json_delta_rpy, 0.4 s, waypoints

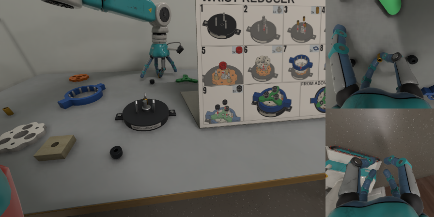R -155 -411 451, -2 0 -100, -89 45 1, 30, tips 0 -22 123, 21 0 123, 0 22 123, -21 0 123. L 591 369 839, 0 0 -100, -47 -88 0, 6, tips 0 10 123, 85 0 116, 0 -10 123, -85 0 117. Base. Head 34 34. Camera 150 50 1018, 68 47 -57, 56 -83 0

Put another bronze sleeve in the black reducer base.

{"right": {"position": {"x": 0.1, "y": -0.6, "z": 0.0}, "thumb": {"thumb_x": 0.0, "thumb_y": -0.1, "thumb_z": 0.0}, "index": {"index_x": 0.4, "index_y": 0.0, "index_z": 0.5}, "middle": {"middle_x": 0.0, "middle_y": -0.1, "middle_z": 0.6}, "ring": {"ring_x": -0.4, "ring_y": 0.0, "ring_z": 0.4}}, "left": {"position": {"x": 0.0, "y": 0.0, "z": 40.0}, "grip": 0.00, "thumb": {"thumb_x": 0.0, "thumb_y": -11.3, "thumb_z": -6.5}, "index": {"index_x": -7.7, "index_y": 0.0, "index_z": 4.0}, "middle": {"middle_x": 0.0, "middle_y": 16.2, "middle_z": -9.3}, "ring": {"ring_x": 7.5, "ring_y": 0.0, "ring_z": 3.9}}, "base": {"forward": 0.1, "left": 0.0, "turn_left": 0.0}, "head": {"pan": -0.1, "tilt": 0.0}}
